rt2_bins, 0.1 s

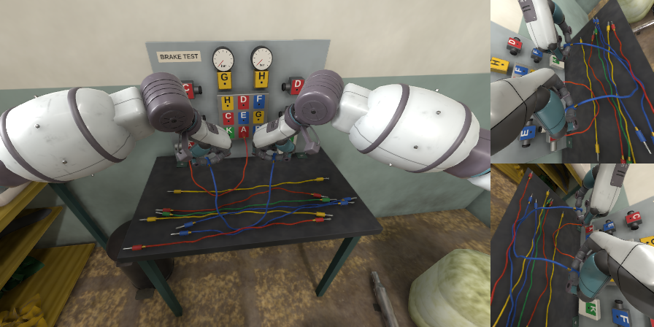R 741 -115 191, 33 -26 -91, 38 92 -12, 0, tips 24 43 133, 27 70 136, 9 56 79. L 729 88 194, 29 31 -91, -52 85 13, 0, tips 23 -43 134, 27 -70 136, 9 -56 79. Base. Head -3 38. Camera 255 -4 557, 79 -3 -62, -4 -100 0

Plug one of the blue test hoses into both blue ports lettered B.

0 128 128 128 128 128 128 255 128 128 128 128 128 128 128 128 128 128 128 128 128 128 128 254 128 128 128 128 128 128 128 128 128 128 128 128 128 128
